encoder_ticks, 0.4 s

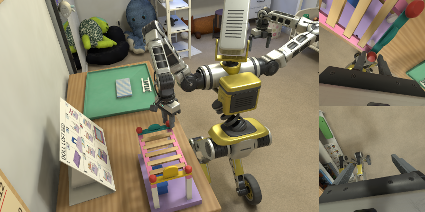R joints -5 115 28 116 -58 97 -145, 320 -339 220, 0 0 -100, 0 -100 0, 110. L joints 166 27 21 121 32 67 -63, -176 384 204, 0 0 -100, 91 42 0, 34. Torso joints 236. Base. Camera -983 565 913, 79 -14 -60, -24 -97 -8
1996,3355,2361,3367,1391,3156,402,110,3936,2354,2284,3428,2417,2812,1331,34,236,0,0,2048

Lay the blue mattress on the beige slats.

1996,3355,2361,3367,1391,3156,401,110,3935,2351,2282,3421,2415,2822,1332,37,236,0,0,2048
